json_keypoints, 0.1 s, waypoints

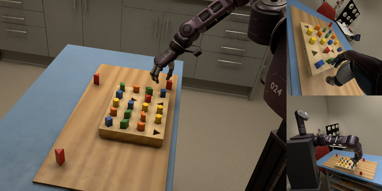R 168 -486 97, 0 -1 -100, 99 10 0, 34, tips 13 16 105, 20 63 105, 5 63 105, -8 34 55, -18 33 50. Base. Camera 607 353 675, -33 -75 -58, -93 35 8
{"arm": {"points": [168.1, -484.8, 217.2, 141.3, -488.3, 97.1, 195.4, -482.7, 97.2], "thumb": [12.8, 15.7, 104.5], "index": [19.9, 62.9, 105.5], "middle": [5.3, 62.5, 105.2], "ring": [-8.0, 33.9, 55.4], "little": [-17.9, 33.1, 49.7]}, "base": [0.0, 0.0, 0.000]}

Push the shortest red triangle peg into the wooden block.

{"arm": {"points": [131.2, -512.6, 207.7, 104.4, -508.7, 87.6, 158.3, -517.8, 87.8], "thumb": [13.0, 15.8, 104.5], "index": [19.8, 62.8, 105.5], "middle": [5.4, 62.4, 105.3], "little": [-17.3, 32.7, 49.7]}, "base": [0.0, -0.1, 0.000]}
